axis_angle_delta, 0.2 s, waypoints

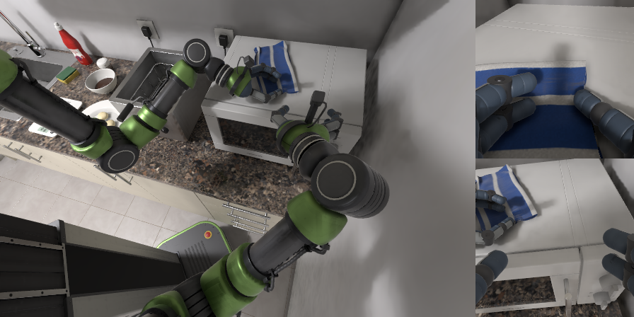R 569 8 1287, 64 61 -47, 69 -72 0, 79, tips 0 -49 145, 12 48 146, -12 47 146. L 618 199 1197, 90 -24 -35, -33 -92 -22, 31, tips 0 25 146, 12 -23 146, -12 -23 146. Camera 320 -214 1669, 15 46 -87, 88 -46 -9

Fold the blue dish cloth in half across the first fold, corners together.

right position: -0.1 -0.1 0.0; gripper: 8.0; thumb: 0.0 0.0 0.0; index: 0.0 0.0 0.0; middle: 0.0 0.0 0.0
left position: -0.1 -0.1 -1.1; rotation: 0.27 0.96 0.13 0.2; gripper: 3.1; thumb: 0.0 0.1 -0.1; index: 0.0 0.0 0.0; middle: 0.0 0.0 0.0
